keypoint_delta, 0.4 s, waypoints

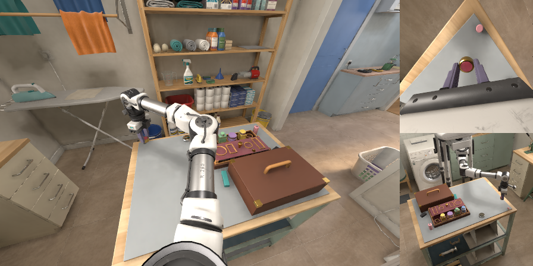R -291 460 535, -1 100 0, 26 0 97, 33. Base. Camera 568, 0 62 78, 100 0 0

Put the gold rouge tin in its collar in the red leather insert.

R642453498502500510499500488 B500500500
